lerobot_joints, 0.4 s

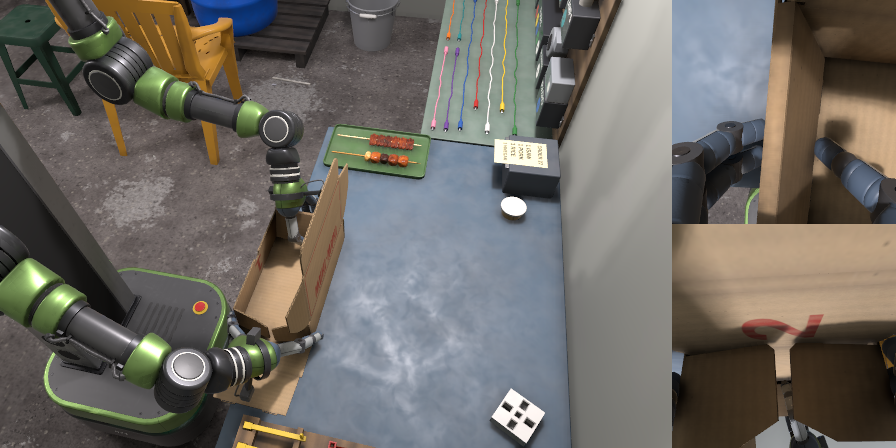R joints 12 9 62 68 -50 150, 553 -131 802, 0 77 -64, -100 -1 -1, 126, tips 0 -86 139, 12 80 143, -12 83 141. L joints -5 8 77 41 -72 79, 560 107 803, 25 -1 -97, -3 -100 0, 35, tips 0 32 146, 12 -20 146, -12 -20 146. Torso joints 714. Base. Camera 797 -524 1684, -16 59 -79, 97 22 -4
{"right_j1.pos": 11.6, "right_j2.pos": 9.3, "right_j3.pos": 61.8, "right_j4.pos": 67.8, "right_j5.pos": -50.4, "right_j6.pos": 149.9, "right_grip.pos": 100, "right_thumb_x.pos": 0.0, "right_thumb_y.pos": -85.8, "right_thumb_z.pos": 138.9, "right_index_x.pos": 11.5, "right_index_y.pos": 80.0, "right_index_z.pos": 143.2, "right_middle_x.pos": -11.5, "right_middle_y.pos": 82.9, "right_middle_z.pos": 141.4, "left_j1.pos": -5.5, "left_j2.pos": 7.7, "left_j3.pos": 77.0, "left_j4.pos": 41.4, "left_j5.pos": -72.3, "left_j6.pos": 79.5, "left_grip.pos": 27, "left_thumb_x.pos": 0.0, "left_thumb_y.pos": 31.8, "left_thumb_z.pos": 145.6, "left_index_x.pos": 11.5, "left_index_y.pos": -19.8, "left_index_z.pos": 146.2, "left_middle_x.pos": -11.5, "left_middle_y.pos": -19.8, "left_middle_z.pos": 146.2, "t1.pos": 713.6, "forward.pos": 0.0, "left.pos": 0.0, "turn_left.pos": 0.0}

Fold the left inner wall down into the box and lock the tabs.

{"right_j1.pos": 11.6, "right_j2.pos": 9.3, "right_j3.pos": 61.8, "right_j4.pos": 67.9, "right_j5.pos": -50.3, "right_j6.pos": 149.8, "right_grip.pos": 100, "right_thumb_x.pos": 0.0, "right_thumb_y.pos": -84.7, "right_thumb_z.pos": 139.4, "right_index_x.pos": 11.5, "right_index_y.pos": 81.0, "right_index_z.pos": 143.2, "right_middle_x.pos": -11.5, "right_middle_y.pos": 80.8, "right_middle_z.pos": 142.4, "left_j1.pos": -5.3, "left_j2.pos": 7.8, "left_j3.pos": 76.2, "left_j4.pos": 41.5, "left_j5.pos": -71.8, "left_j6.pos": 78.9, "left_grip.pos": 21, "left_thumb_x.pos": 0.0, "left_thumb_y.pos": 25.9, "left_thumb_z.pos": 144.6, "left_index_x.pos": 11.5, "left_index_y.pos": -15.0, "left_index_z.pos": 145.3, "left_middle_x.pos": -11.5, "left_middle_y.pos": -15.1, "left_middle_z.pos": 145.3, "t1.pos": 713.5, "forward.pos": 0.1, "left.pos": 0.0, "turn_left.pos": 0.0}
